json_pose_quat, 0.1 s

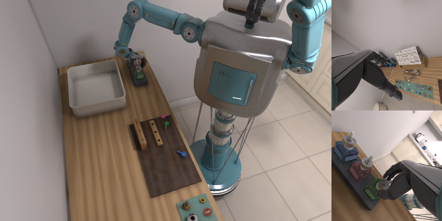R -36 -633 125, 1 0 -100, -88 48 -1, 42, tips 15 18 124, 24 75 125, 7 75 125. L 415 60 867, 19 0 -98, -98 0 -19, 96, tips 15 12 123, 21 -106 124, 4 -106 125. Base. Camera 1007 134 1133, -59 -31 -75, -47 88 0
{"right": {"position": [-0.036, -0.633, 0.125], "rotation": [0.005, -0.509, 0.861, -0.001], "gripper": 0.042, "thumb": [0.015, 0.018, 0.124], "index": [0.024, 0.075, 0.125], "middle": [0.007, 0.075, 0.125]}, "left": {"position": [0.415, 0.060, 0.867], "rotation": [0.066, -0.704, 0.704, -0.066], "gripper": 0.096, "thumb": [0.015, 0.012, 0.123], "index": [0.021, -0.106, 0.124], "middle": [0.004, -0.106, 0.125]}, "base": [0.000, 0.000, 0.000]}

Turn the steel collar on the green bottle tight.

{"right": {"position": [-0.037, -0.634, 0.124], "rotation": [0.000, -0.680, 0.733, 0.001], "gripper": 0.041, "thumb": [0.016, 0.018, 0.124]}}
